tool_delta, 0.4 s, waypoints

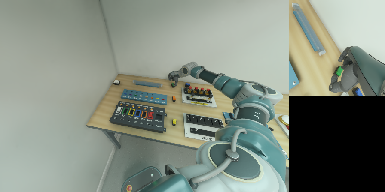R 224 529 603, -1 100 0, -33 0 94, 27, tips 16 18 107, 16 75 108, 7 44 74, -10 40 66, -22 39 60. Base. Camera 608, 0 75 66, 100 0 0

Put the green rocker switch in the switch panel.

R460532527499499528501t500500501i500500500m500500499r500500499l500500500 B500500500
